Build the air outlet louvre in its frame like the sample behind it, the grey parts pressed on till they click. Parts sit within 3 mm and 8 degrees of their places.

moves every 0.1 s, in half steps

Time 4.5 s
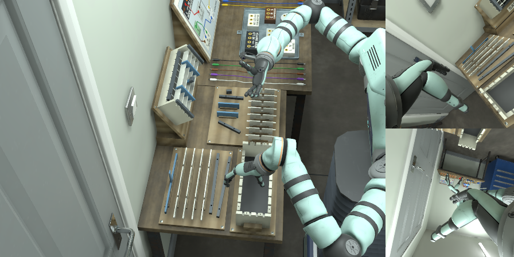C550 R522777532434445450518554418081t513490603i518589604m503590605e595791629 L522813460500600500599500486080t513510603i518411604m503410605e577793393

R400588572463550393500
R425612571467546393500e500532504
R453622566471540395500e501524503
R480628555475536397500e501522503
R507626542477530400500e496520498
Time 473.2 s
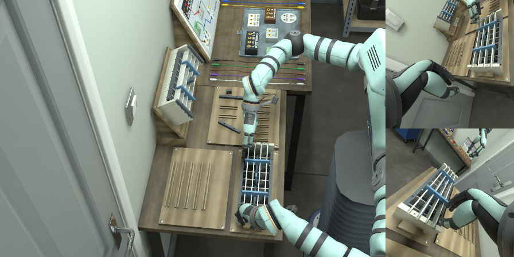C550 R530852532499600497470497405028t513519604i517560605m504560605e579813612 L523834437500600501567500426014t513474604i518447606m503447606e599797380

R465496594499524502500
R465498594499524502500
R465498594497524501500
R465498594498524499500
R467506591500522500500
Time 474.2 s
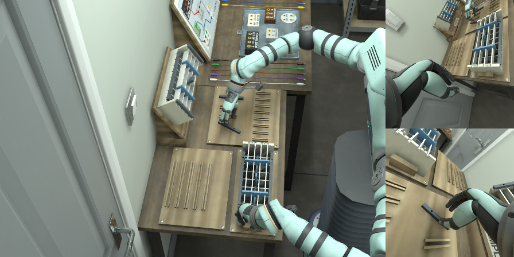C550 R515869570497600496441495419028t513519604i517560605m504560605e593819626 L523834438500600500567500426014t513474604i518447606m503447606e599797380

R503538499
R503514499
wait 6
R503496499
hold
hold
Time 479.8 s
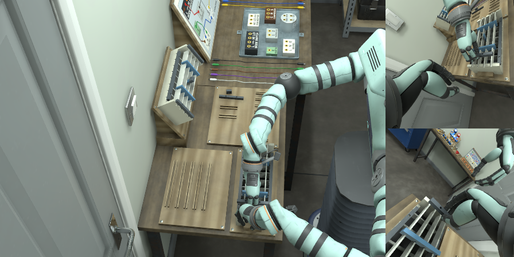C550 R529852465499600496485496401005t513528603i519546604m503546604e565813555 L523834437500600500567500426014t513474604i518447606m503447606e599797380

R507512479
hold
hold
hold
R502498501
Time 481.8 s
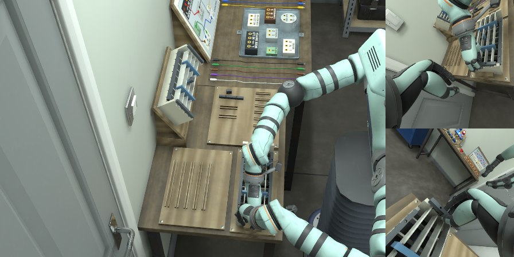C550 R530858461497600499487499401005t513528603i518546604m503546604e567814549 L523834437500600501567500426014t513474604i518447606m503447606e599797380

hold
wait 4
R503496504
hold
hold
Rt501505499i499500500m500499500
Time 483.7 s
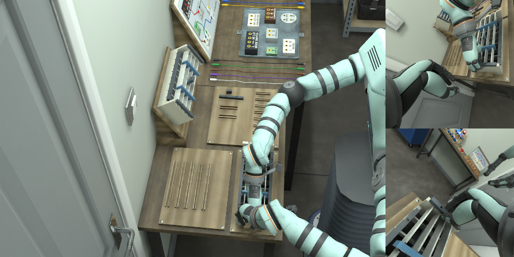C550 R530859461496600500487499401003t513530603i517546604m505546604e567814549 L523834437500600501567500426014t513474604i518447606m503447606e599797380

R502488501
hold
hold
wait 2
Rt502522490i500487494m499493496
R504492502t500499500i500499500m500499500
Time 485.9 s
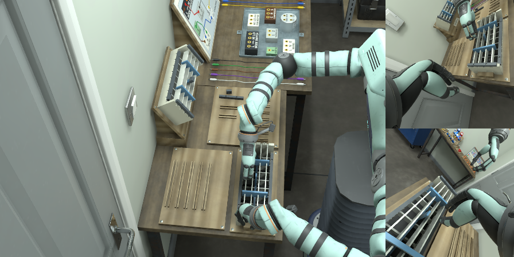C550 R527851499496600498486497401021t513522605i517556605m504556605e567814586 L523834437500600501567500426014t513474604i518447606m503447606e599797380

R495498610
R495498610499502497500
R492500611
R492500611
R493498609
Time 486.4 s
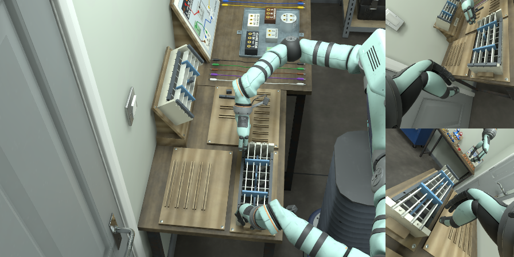C550 R525851529497600497485497401021t513522605i517556605m504556605e576815608 L523834437500600501567500426014t513474604i518447606m503447606e599797380

R494498607500500500500
R494498607498502499500
R494498607
R494498607
R494498607
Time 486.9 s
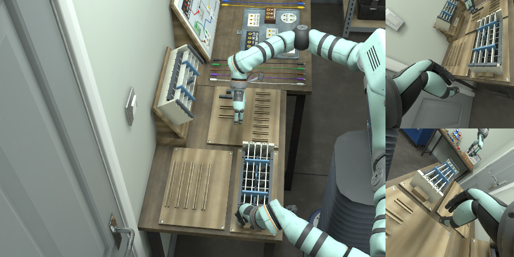C550 R523851558498600496484496401021t513522605i517556605m504556605e587815622 L523833437500600501567500426014t513474604i518447606m503447606e599797380

R494498607501500498500
R494498607499502497500
R492498606
R493498605
R494500607e506488505
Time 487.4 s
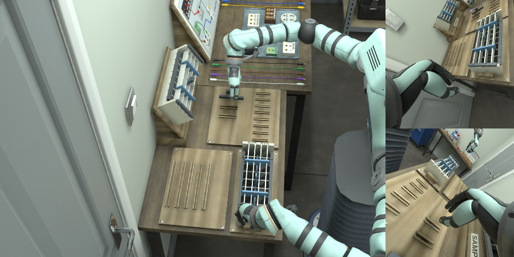C550 R521851588499600495483495402021t513522605i517556605m504556605e594813628 L523833438500600501567500426014t513474604i518447606m503447606e599797380

R494512603
R495528592500502500500
R497560562
R498584530
R499580511
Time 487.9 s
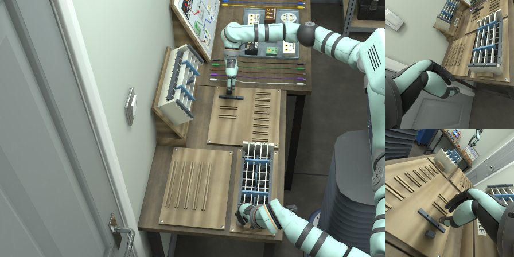C550 R520864609499600494482494402021t513522605i517556605m504556605e594818627 L523833438500600500567500426014t513474604i518447606m503447606e599797380

R502558501
R504530497
hold
hold
hold
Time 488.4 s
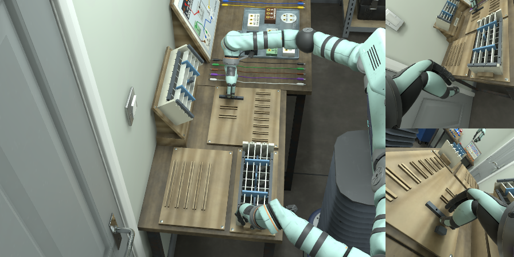C550 R520872609499600495482495402021t513522605i517556605m504556605e593822625 L523833438500600500567500426014t513474604i518447606m503447606e599797380

hold
hold
R501498498
R502498496
hold
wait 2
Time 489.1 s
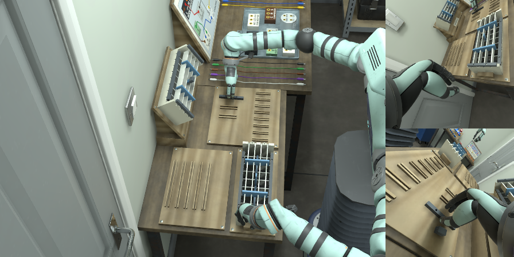C550 R520873609499600495482495402021t513522605i517556605m504556605e593822625 L523833438500600500567500426014t513474604i518447606m503447606e599797380

R502508501
R502518501500498500500
R503518499
R502512501
R503506499
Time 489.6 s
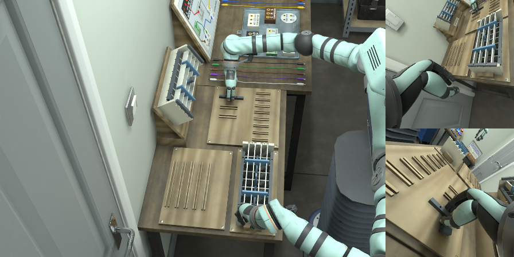C550 R520877609499600495483495402021t513522605i517556605m504556605e592824623 L523833438500600500567500426014t513474604i518447606m503447606e599797380

hold
R503498499
hold
Rt500501500i500494500m500494500
Rt501511499i500491500m500492500
Rt501513499
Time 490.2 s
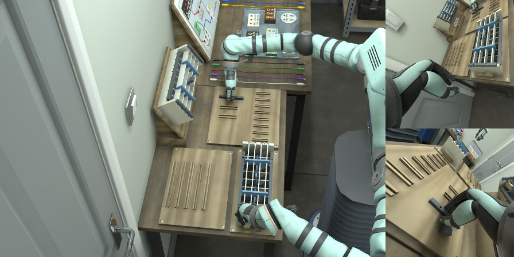C550 R520877609499600495483495402012t513526605i517551606m504551605e592824623 L523833438500600500567500426014t513474604i518447606m503447606e599797380

hold
Rt501508499m500498500
Ri501496499m499496500
Ri501494498m499495499
Ri501493498m500493498
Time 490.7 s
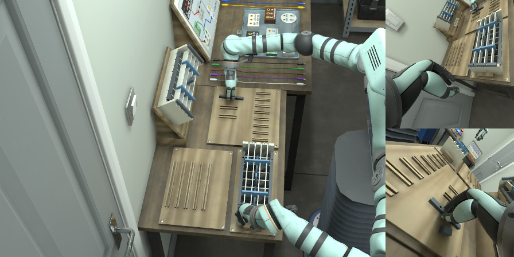C550 R520877609499600495483495402006t514530605i519549606m503549606e592824623 L523833438500600500567500426014t513474604i518447606m503447606e599797380

Ri499491497m501492497
Ri499491497m501493496
Ri498491496m501493495
hold
hold
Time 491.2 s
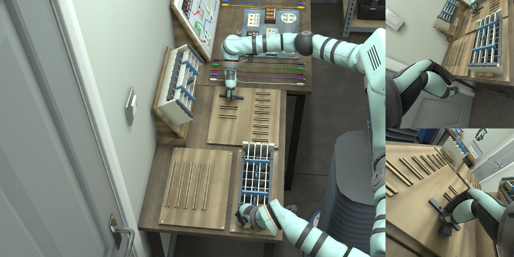C550 R520877609499600495483495402005t514528606i517546604m504545604e592824623 L523833437500600500567500426014t513474604i518447606m503447606e599797380

R504476502
R502450501
R503424499
R505406496e502452514
R509406478e503452515
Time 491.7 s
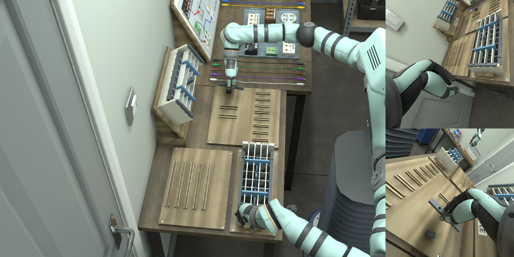C550 R520859608499600495483495402005t514527606i517545604m504545603e594817627 L523833438500600500567500426014t513474604i518447606m503447606e599797380

R517420455
R522450431
R527476413498498499500
R529492405
R530498403
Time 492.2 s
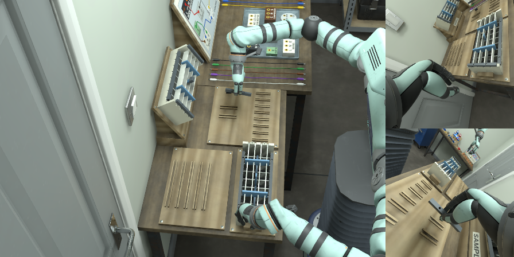C550 R525850589499600496484495401005t514527606i517545604m504544603e597812630 L523833438500600500567500426014t513474604i518447606m503447606e599797380

R530500403
R531498401498498499500
R531498401
R530498403e477502484
R529498405
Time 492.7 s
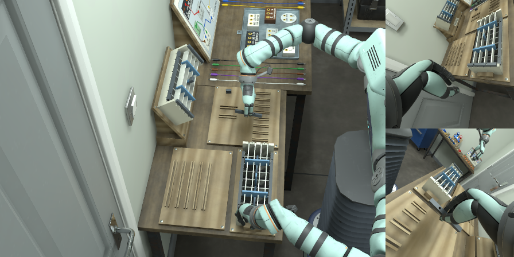C550 R534850559499600496485496401005t514527606i517545604m504544603e594813628 L523834437500600500567500426014t513474604i518447606m503447606e599797380

R529498405500498500500
R529500405
R530504407497498501500
R522512431
R513518457
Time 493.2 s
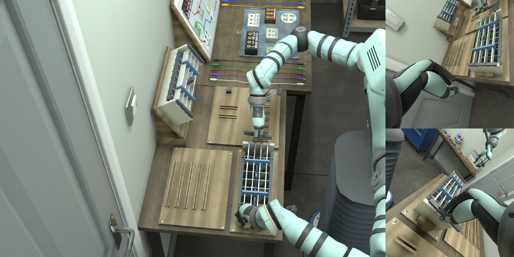C550 R540853535499600495486495401005t514527606i517545604m504544603e585815620 L523834437500600500567500426014t513474604i518447606m503447606e599797380

R508514480
hold
hold
R503496504
hold
hold
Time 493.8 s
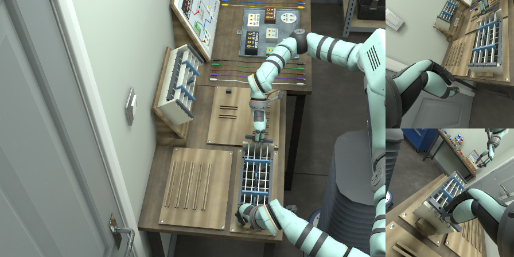C550 R540854534499600495486495401005t514527606i517545604m504544603e584817618 L523834437500600500567500426014t513474604i518447606m503447606e599797380

R501498503
hold
R503498504
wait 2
R502496501
R502496501504498497500
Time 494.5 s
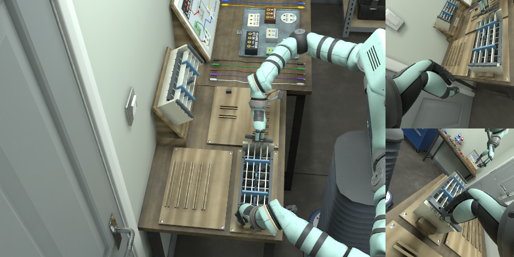C550 R540854534499600495486495401005t514527606i517545604m504544603e585817618 L523834437500600500567500426014t513474604i518447606m503447606e599797380

R501498498509496496500
R500498496514494494500
R500500496517494493500
R500500496517494493500
R500498496518494491500
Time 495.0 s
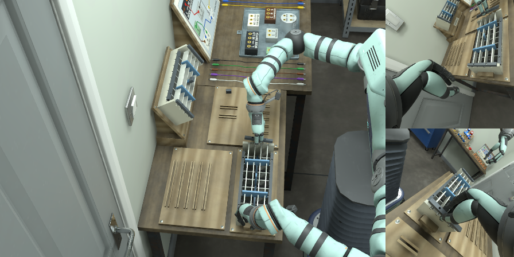C550 R540855534505600508491508401005t514527606i517545604m504544603e579813613 L523834437500600500567500426014t513474604i518447606m503447606e599797380

R502498496515494492500
R502498496514494494500
R501500498512496495500
R503502499
R502504501
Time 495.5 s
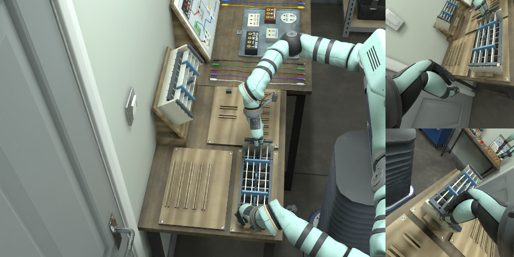C550 R540856533511597520496520402005t514527606i517545604m504544603e575809607 L523834437500600501567500426014t513474604i518447606m503447606e599797380

R502504501
R502504501
R503502504
R504500502
hold
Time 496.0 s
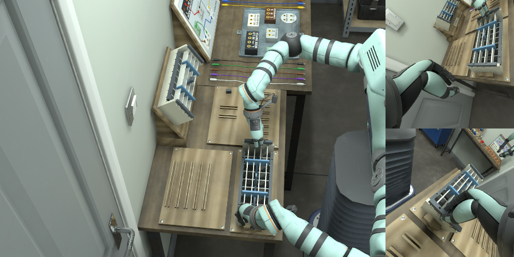C550 R540857533511597520496520402005t514527606i517545604m504544603e575810607 L523834437500600501567500426014t513474604i518447606m503447606e599797380

R502500501
hold
hold
R504498502
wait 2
R502500501t499514496i500499500m500502502
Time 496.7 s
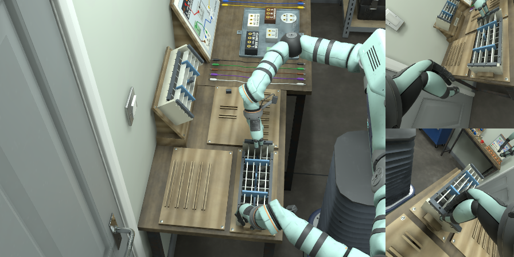C550 R540858533511597520496520402005t514527606i517545604m504544603e575811607 L523834437500600501567500426014t513474604i518447606m503447606e599797380

R502502501t502530487i499489495m500497499
R504506502t505543474i499479488m500491495
R504512502t506546469i499474484m500487492
R502516501t506544470
R502518501
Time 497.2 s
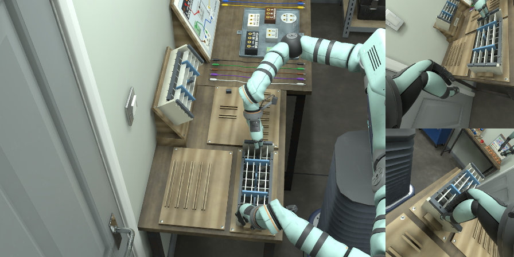C550 R540859533510598519496520402003t515529606i517544604m506545603e575812607 L523833437500600501567500426014t513474604i518447606m503447606e599797380

R504518502t506546469i499476485m499489494
R504514502i499477486
R504506502
R504498502
R504492502
R504488502
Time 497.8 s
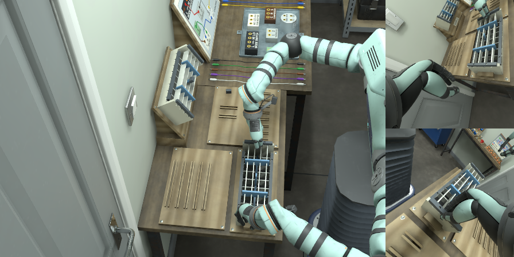C550 R540859533511597519496520402003t515529605i517545604m506546604e575811607 L523834437500600500567500426014t513474604i518447606m503447606e599797380

hold
Rt505544470i499475484m498487492
hold
hold
R503492499t504536481i499480489m499490495
R503494499t501513496i500493497m500496498
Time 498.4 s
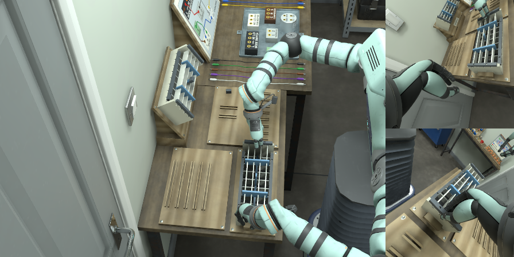C550 R540858533511598519496520402003t514530605i517546604m504546604e575811607 L523833438500600500567500426014t513474604i518447606m503447606e599797380

R503496499t500499500i500501500m501501500
Rt500499500i500501500m501502500
Rt500499499i500502500m501503500
R502494501t500499499i500502500m501503500
R502492501t500495499i500506500m500506501
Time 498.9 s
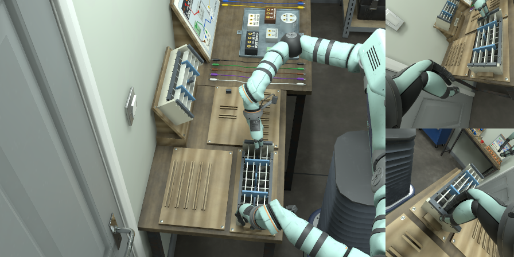C550 R540858533511598519496520402011t514525605i517549605m506549604e575811607 L523833437500600500567500426014t513474604i518447606m503447606e599797380

R503488504t499492499i500510501m499510501
R500476509500506500500i500508501m498507501
R498468517501516503500t499497499
R496472525500526504500t499501500m499501500
R494480533501532503500
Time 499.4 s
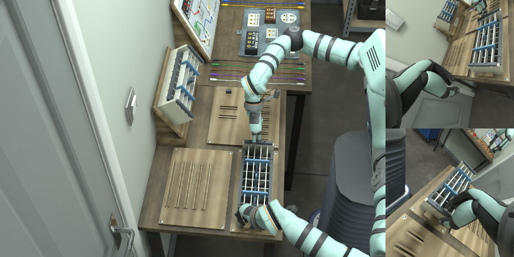C550 R539852537512598518481520404025t513520604i517557606m504557605e577807611 L523834437500600501567500426014t513474604i518447606m503447606e599797380

R492488537503536504500
R491492536502536505500
R491494534502534505500m500501500
R492496537503536504500
R492498537503536504500
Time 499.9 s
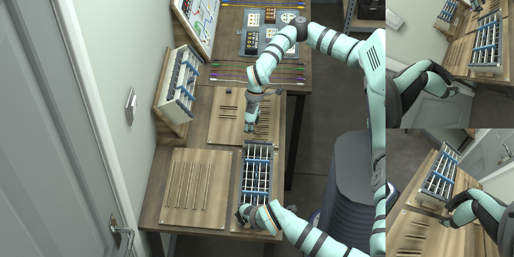C550 R536851546514598516449521417024t513521605i517557606m504558605e583803619 L523834437500600501567500426014t513474604i518447606m503447606e599797380

R493498535502536505500
R493496535502536505500
R492496537503534504500
R492498537503534504500
R493498535502536505500
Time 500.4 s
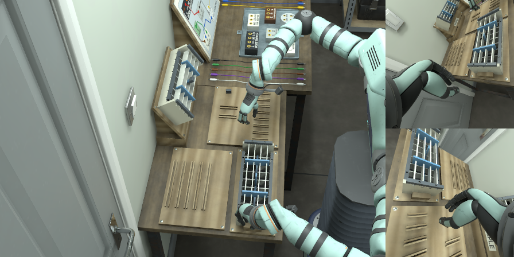C550 R533851556515598513423519439024t513521605i517557606m504558605e588799624 L523834437500600501567500426014t513474604i518447606m503447606e599797380

R491496534502536505500
R491496534502536505500
R492496537502536505500
R492496537503534504500
R493496535503534504500
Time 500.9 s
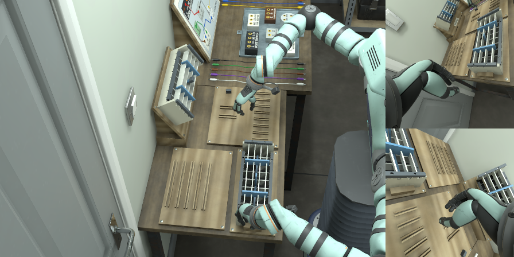C550 R531851566514599509406517470024t513521605i517557606m504558605e592797627 L523833437500600500567500426014t513474604i518447606m503447606e599797380

R491498534502536505500
R493498535502536505500
R493498535503536504500
R493498535503536504500
R493496535502534505500
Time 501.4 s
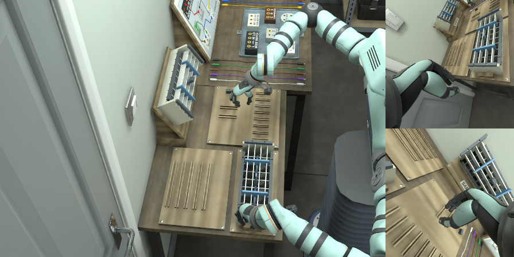C550 R528851575513599506401513504024t513521605i517557606m504558605e594795628 L523834437500600500567500426014t513474604i518447606m503447606e599797380

R491496534502534505500
R491496534503536504500
R493498535503536504500
R493498535503536504500
R493496535502536505500
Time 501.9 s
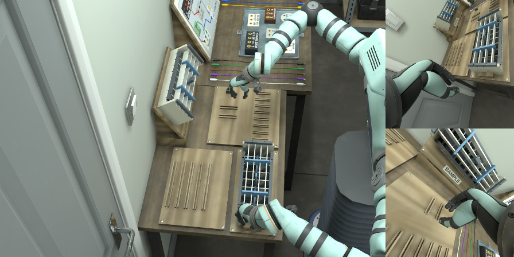C550 R525851584511599503408509538024t513521605i517557606m504558605e594793628 L523834437500600500567500426014t513474604i518447606m503447606e599797380

R493496535502534505500
R493496535503534504500
R493498535504536505500
R493498535504536505500
R491496534502536505500
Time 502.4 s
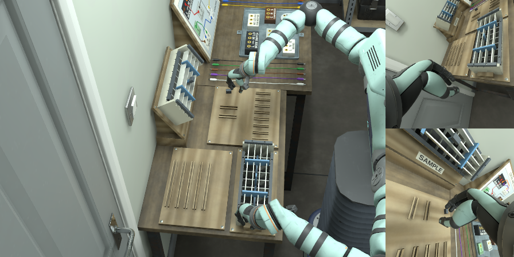C550 R523851594507600503426504567024t513521605i517557606m504558605e593792627 L523834437500600500567500426014t513474604i518447606m503447606e599797380

R491498534502536505500
R494498533503534504500
R494496533503534504500
R493496535502536505500
R493498535502536505500
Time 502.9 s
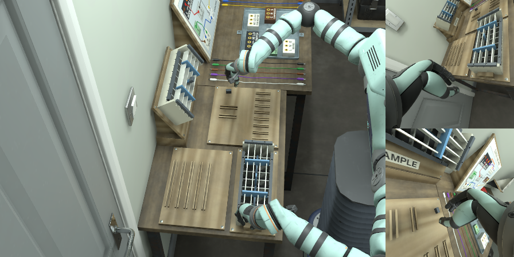C550 R520851603504600502450501587024t513521605i517557606m504558605e590791625 L523833437500600500567500426014t513474604i518447606m503447606e599797380

R494498533503532504500
R497496519502520501500
hold
R502496501
hold
R503498504501502503500
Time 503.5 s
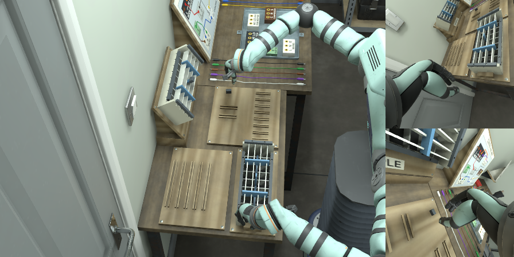C550 R519850607503600502464499593024t513521605i517557606m504558605e589791623 L523833437500600500567500426014t513474604i518447606m503447606e599797380

R499502515501516503500
R494504529501530503500
R491512534502534505500
R492524532502534505500
R495552527503528504500
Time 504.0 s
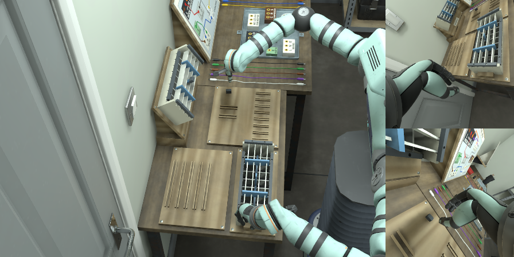C550 R517856615500600503492497600024t513521605i517557606m504558605e586793621 L523833437500600500567500426014t513474604i518447606m503447606e599797380

R498576521501520503500
R501576512501510503500
R503558504
R503530499500500500500
hold
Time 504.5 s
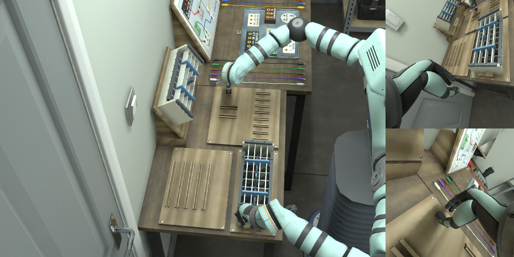C550 R516871617500600504498496600024t513521605i517557606m504558605e582802618 L523833438500600500567500426014t513474604i518447606m503447606e599797380

R503498499
hold
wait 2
R502510501
R502524501499498502500
R502522501
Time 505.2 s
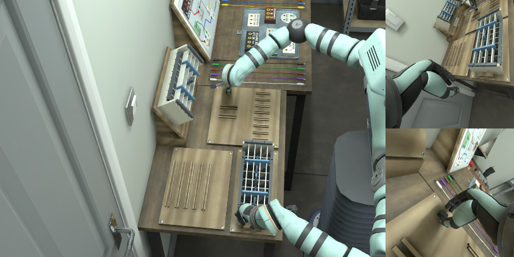C550 R516874617500600503498496600024t513521605i517557606m504558605e582804618 L523834437500600500567500426014t513474604i518447606m503447606e599797380

R502514501
R502506501
hold
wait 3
Rt501509500i500492500m500491500
hold
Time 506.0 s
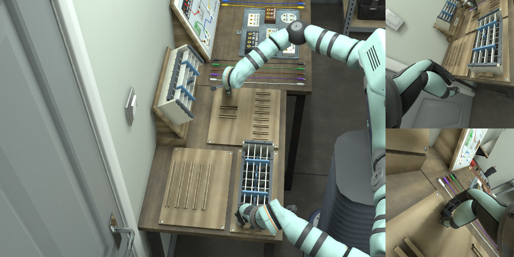C550 R516877617499600503497497600022t513522605i517556606m504557605e582805618 L523834437500600500567500426014t513474604i518447606m503447606e599797380

hold
hold
Rt500503500i500497500
Rt500504499i501496499m499498500
Rt499506498i501495498m499497499
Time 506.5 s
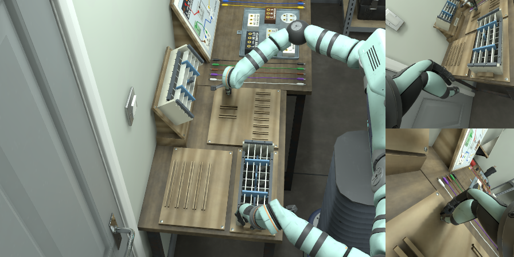C550 R516877617499600503497497600009t514528605i518550606m504550606e582805618 L523833437500600500567500426014t513474604i518447606m503447606e599797380

Rt499507497i500494497m499496499
Rt499508497
Rt500510496m500496498
hold
hold
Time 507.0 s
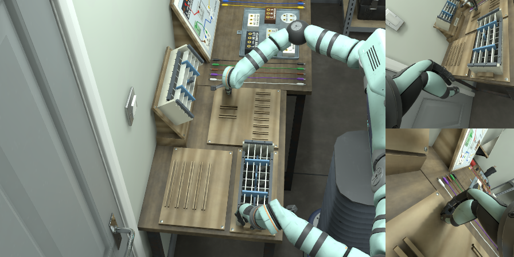C550 R516877617499600503497497600008t513528604i518549605m502549605e582805618 L523833437500600500567500426014t513474604i518447606m503447606e599797380

R502472501
R502442501e501468503
R504414500e504450505
R505398494500498500500
R508406471501490498500
